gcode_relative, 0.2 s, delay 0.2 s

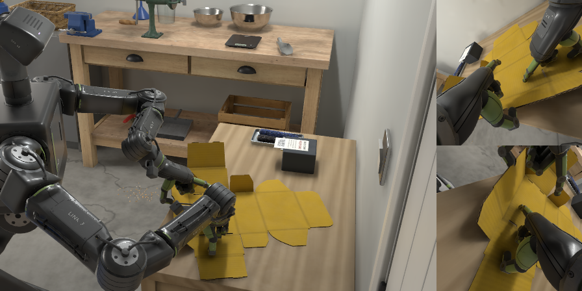R 476 -153 -5, 0 -13 -99, 6 99 -13, 62, tips 14 18 106, 25 146 94, 6 44 74, -10 40 66, -21 39 60. L 417 -21 57, 6 1 -100, -99 -14 -6, 64, tips 15 -14 107, 26 -143 97, 6 -43 74, -10 -40 66, -21 -39 60. Base. Camera 307 -1212 871, 15 87 -47, 99 -16 3

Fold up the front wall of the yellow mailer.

T1 G91 G1 X0.4 Y-0.1 Z-0.3 A0.0 B0.0 C0.0 S46.5
T2 G91 G1 X17.2 Y-0.4 Z2.9 A0.0 B0.0 C0.0 S61.5
